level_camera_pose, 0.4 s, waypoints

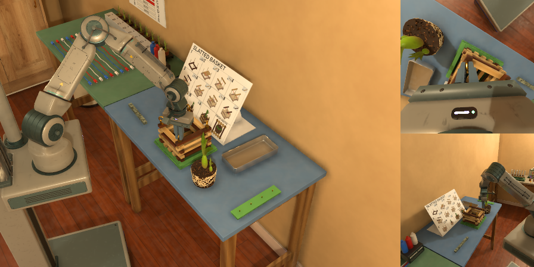R -101 1150 1279, 0 100 0, -93 0 36, 6. Base. Camera 1298, -1 66 75, 100 2 0
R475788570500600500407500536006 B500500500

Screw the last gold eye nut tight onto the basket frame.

R475788570500600500406500534000
